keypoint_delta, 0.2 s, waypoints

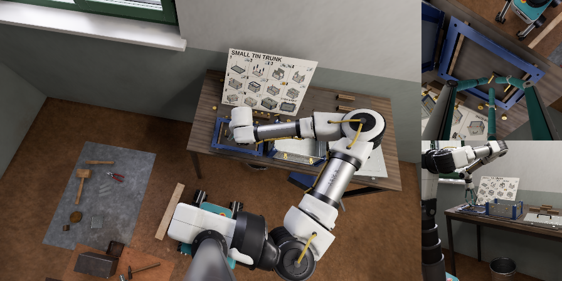R 126 982 419, 4 98 20, -98 0 20, 21, tips 0 -17 199, 15 8 200, -14 9 199. Base. Camera 1049, 0 93 36, 100 0 0

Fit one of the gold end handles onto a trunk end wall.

R500523500505500499496500500t500500500i500500500m500500500 B500500500
